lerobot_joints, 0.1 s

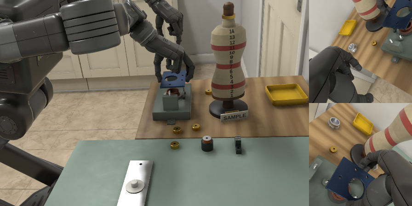R joints 112 22 -103 116 58 -82 100, 481 -18 100, 2 0 -100, 100 -2 2, 65, tips 15 6 125, 23 86 125, 6 86 125, -10 42 56, -22 42 51. L joints 110 65 -94 125 79 -59 30, 460 194 138, 0 0 -100, -83 55 0, 34, tips 15 -13 124, 15 -80 126, 7 -44 74, -10 -40 66, -22 -39 59. Torso joints 183. Base. Camera 560 -923 518, -14 87 -48, 99 10 -10
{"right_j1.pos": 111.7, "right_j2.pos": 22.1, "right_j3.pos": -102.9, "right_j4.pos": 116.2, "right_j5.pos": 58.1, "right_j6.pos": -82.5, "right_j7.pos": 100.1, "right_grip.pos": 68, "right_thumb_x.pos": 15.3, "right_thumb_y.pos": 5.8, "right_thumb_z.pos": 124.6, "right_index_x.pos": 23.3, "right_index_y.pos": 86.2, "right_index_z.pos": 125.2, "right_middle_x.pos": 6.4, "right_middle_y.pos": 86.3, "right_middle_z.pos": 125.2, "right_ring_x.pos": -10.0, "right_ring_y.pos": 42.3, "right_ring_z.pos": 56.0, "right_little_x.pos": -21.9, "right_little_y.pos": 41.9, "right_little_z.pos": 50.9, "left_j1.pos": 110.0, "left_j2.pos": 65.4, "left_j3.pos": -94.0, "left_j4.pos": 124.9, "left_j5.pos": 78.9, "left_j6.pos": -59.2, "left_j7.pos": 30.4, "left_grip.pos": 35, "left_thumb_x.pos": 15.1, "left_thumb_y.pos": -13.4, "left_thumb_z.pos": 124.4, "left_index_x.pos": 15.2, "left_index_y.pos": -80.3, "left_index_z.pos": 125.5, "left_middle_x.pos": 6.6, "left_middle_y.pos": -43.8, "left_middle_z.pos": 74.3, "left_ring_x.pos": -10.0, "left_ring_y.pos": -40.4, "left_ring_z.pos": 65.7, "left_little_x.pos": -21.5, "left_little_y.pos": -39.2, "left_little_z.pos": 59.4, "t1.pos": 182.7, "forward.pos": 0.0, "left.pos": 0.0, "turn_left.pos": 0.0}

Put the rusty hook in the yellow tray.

{"right_j1.pos": 114.8, "right_j2.pos": 31.0, "right_j3.pos": -103.1, "right_j4.pos": 120.4, "right_j5.pos": 60.0, "right_j6.pos": -80.5, "right_j7.pos": 95.4, "right_grip.pos": 52, "right_thumb_x.pos": 15.9, "right_thumb_y.pos": 30.3, "right_thumb_z.pos": 122.4, "right_index_x.pos": 22.5, "right_index_y.pos": 74.2, "right_index_z.pos": 124.4, "right_middle_x.pos": 5.6, "right_middle_y.pos": 74.3, "right_middle_z.pos": 123.1, "right_ring_x.pos": -10.5, "right_ring_y.pos": 41.8, "right_ring_z.pos": 56.4, "right_little_x.pos": -21.1, "right_little_y.pos": 41.2, "right_little_z.pos": 50.7, "left_j1.pos": 110.8, "left_j2.pos": 55.6, "left_j3.pos": -95.4, "left_j4.pos": 123.8, "left_j5.pos": 76.3, "left_j6.pos": -58.6, "left_j7.pos": 36.8, "left_grip.pos": 35, "left_thumb_x.pos": 15.2, "left_thumb_y.pos": -13.5, "left_thumb_z.pos": 124.4, "left_index_x.pos": 15.2, "left_index_y.pos": -80.1, "left_index_z.pos": 125.5, "left_middle_x.pos": 6.5, "left_middle_y.pos": -43.8, "left_middle_z.pos": 74.4, "left_ring_x.pos": -10.0, "left_ring_y.pos": -40.4, "left_ring_z.pos": 65.4, "left_little_x.pos": -21.3, "left_little_y.pos": -39.3, "left_little_z.pos": 59.5, "t1.pos": 182.2, "forward.pos": 0.1, "left.pos": 0.1, "turn_left.pos": 0.0}
